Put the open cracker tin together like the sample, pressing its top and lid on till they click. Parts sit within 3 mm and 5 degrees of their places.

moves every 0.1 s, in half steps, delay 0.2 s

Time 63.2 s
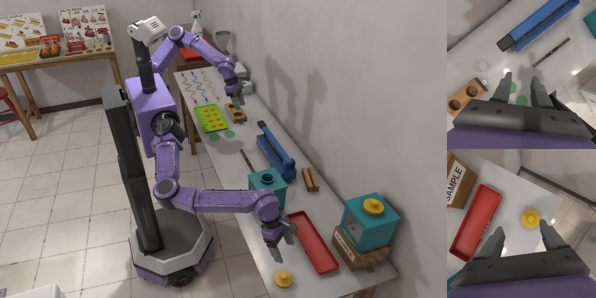C539 R545752410531592476438500421073e449707449 L515724613529594482449500414041e437652677

hold
hold
hold
hold
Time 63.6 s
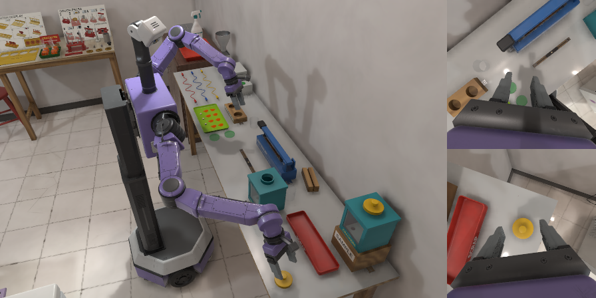C539 R546759405530592473433500426073e450706449 L515724613529594482449500414041e437652677

R498524504500500500481
R498546505
R498568505
R500568504
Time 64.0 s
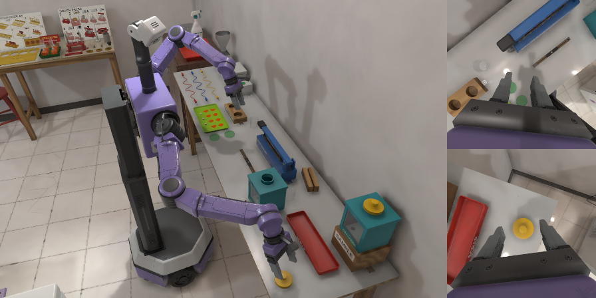C539 R545761405530592473433500426054e450706449 L515724613529594482449500414041e437652677

R499558502
R499542502
R497524501
hold
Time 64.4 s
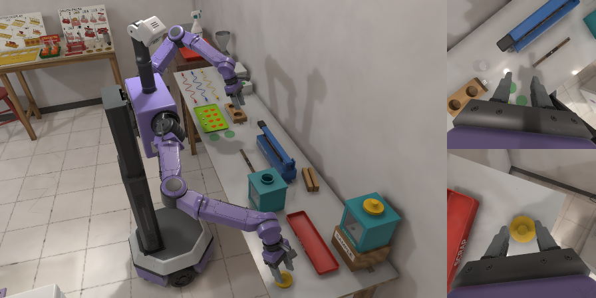C539 R545772406530592473433500426054e451707449 L515724613529594482449500414041e437652677

hold
hold
R500498500500500500460
R500498500500500500460
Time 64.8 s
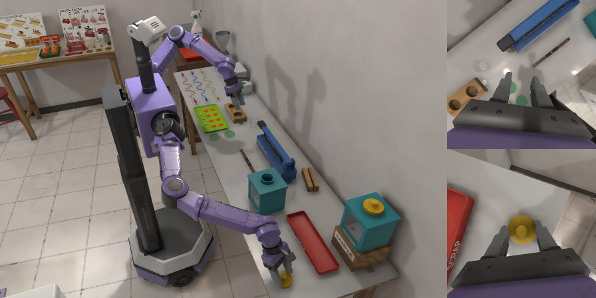C539 R545774406530591473433500426054e452707449 L515724613529594482449500414041e437652677

R500498500500500500460
R500500500500500500479
R500496500
R499472502e494506499
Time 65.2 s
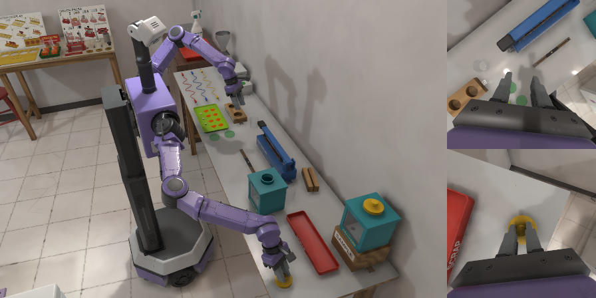C539 R545774406530592473433500426020e452707449 L515724613529594482449500414041e437652677

R500442504e487504499
R500410520501498498500e479504498
R498392539503494499500e475500498
R495390566503488497500e469502497
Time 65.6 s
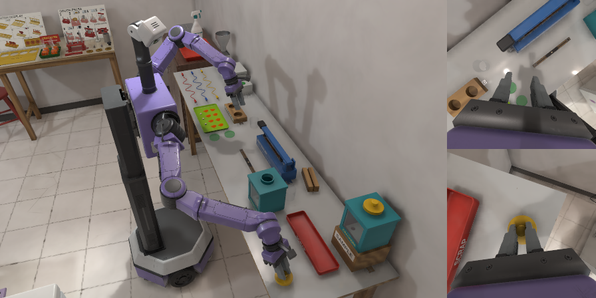C539 R545766407530591473433501426020e450707449 L515724613529594482449500414041e437653677

R493400586503484497500e466504498
R492416603505484498500e468504499
R492430614506482496500
R492440623508482497500
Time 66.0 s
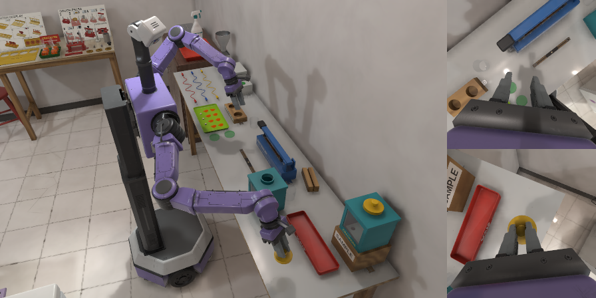C539 R544748420534591477439503421020e444708449 L515724613529594482449500414041e437653677

R492450629508482497500
R490456633507482499500
R490464633507482499500
R491470636508482497500
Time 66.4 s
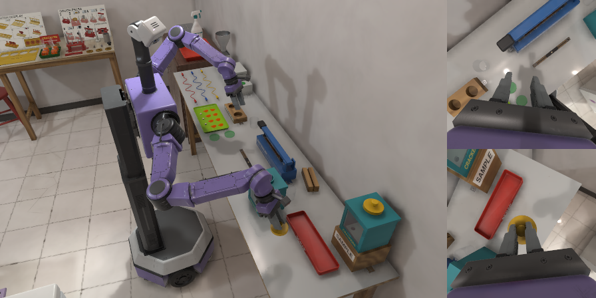C539 R543738442538591485448508415020e440708448 L515724613529594482449500414041e437653676

R490474638508482497500
R489478639508482497500
R489482639507482499500
R489486639507482499500
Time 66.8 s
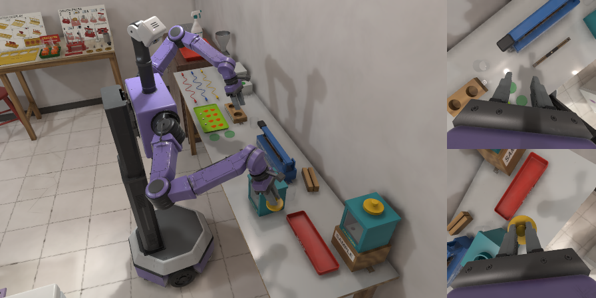C539 R541733466542591492458512410020e441706448 L515724613529594482449500414041e437653676

R489490635507482499500
R490492618507484499500
R492496594507488499500
R495498557504492500500
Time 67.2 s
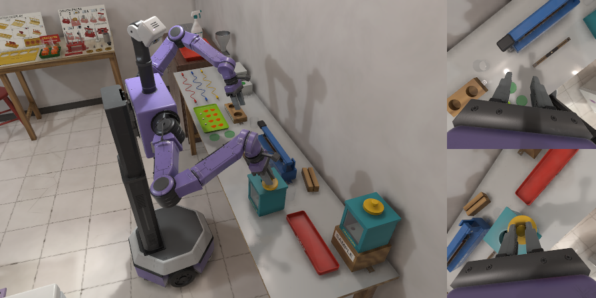C539 R539730489543590500467515407020e446703448 L515724614529594482449500414041e437653676

R498500525
hold
hold
R499504502
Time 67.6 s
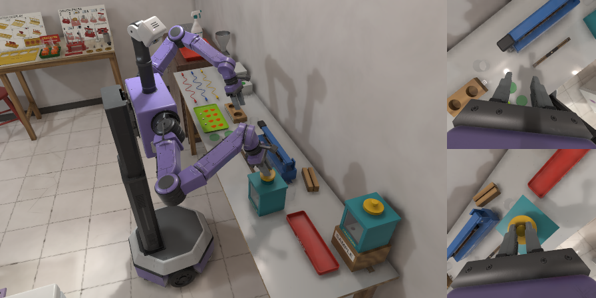C539 R539730496543590503471517406020e449702448 L515724613529594482449500414041e437653677

R498510504499500497500
R498514504
R499514502
R500512500
R500510500
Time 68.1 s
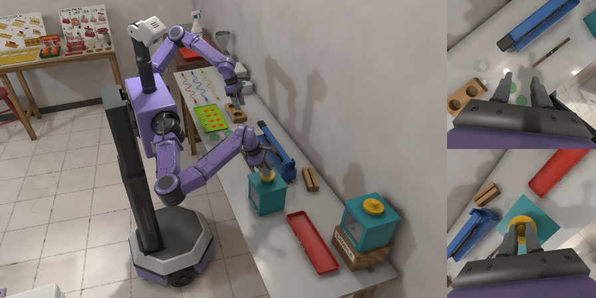C539 R539732497544590502471517406020e448703448 L515724614529594482449500414041e437653677

R499506502
R501504503
R502502505497500501500
R502502505
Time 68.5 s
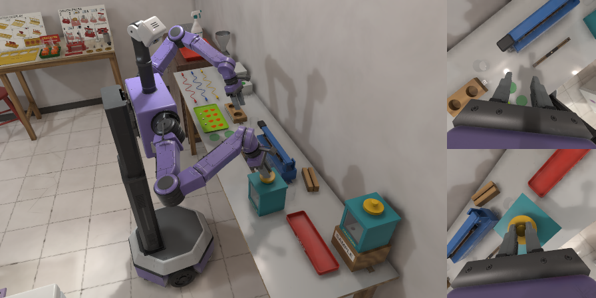C539 R539734497544590503471517406020e448703448 L515724613529594482449500414041e437653677

R501502507492500503500
R501504507488500502500
R501506507485500504500
R502506505482500505500
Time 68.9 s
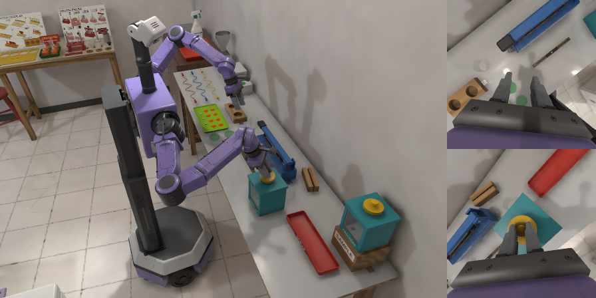C539 R539734498543590499470514405020e451701448 L515724613529594482449500414041e437653677

R500506504484500506500
R500506504485500504500
hold
hold
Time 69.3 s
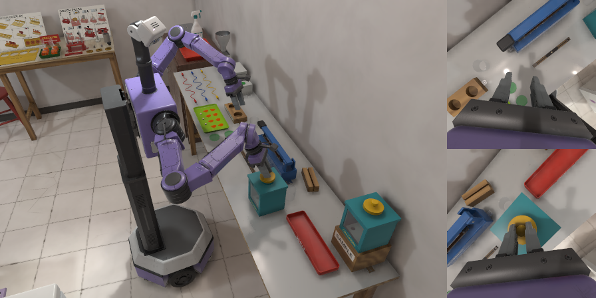C539 R539735498540591490470502405020e456699449 L515724613529594482449500414041e437653677

hold
R499508502
R499516502499500502500
R499522502
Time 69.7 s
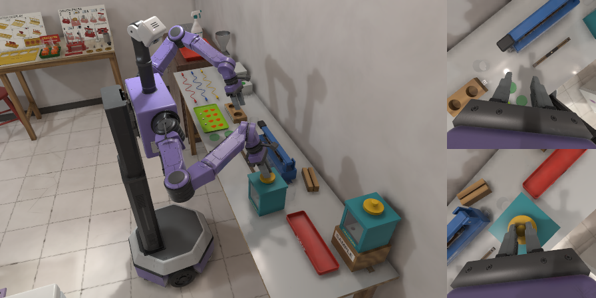C539 R539736498540591487470500405020e457699449 L515724613529594482449500414041e437653677

R499524502
hold
hold
R499512502
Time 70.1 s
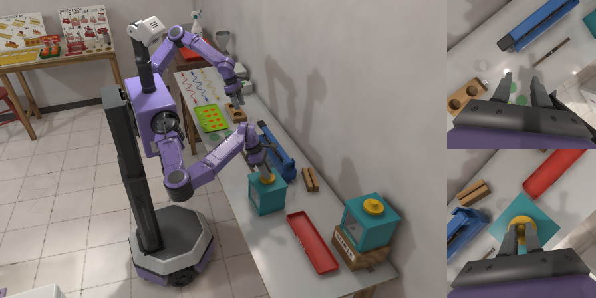C539 R539736498541590486470499405020e457699449 L514723614530594482449500414041e437652677

R499502502
R499500502
hold
hold
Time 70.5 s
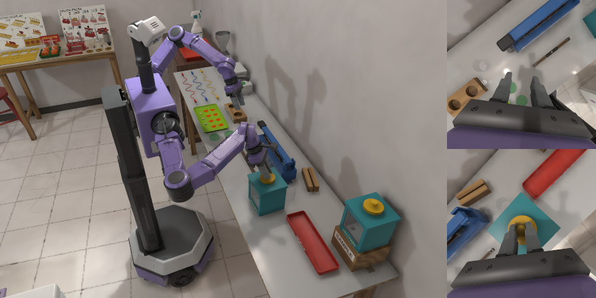C539 R539736498540591486470499405020e457699449 L515724613529594482449500414041e437653677

hold
hold
R499500502500498500526
hold
hold
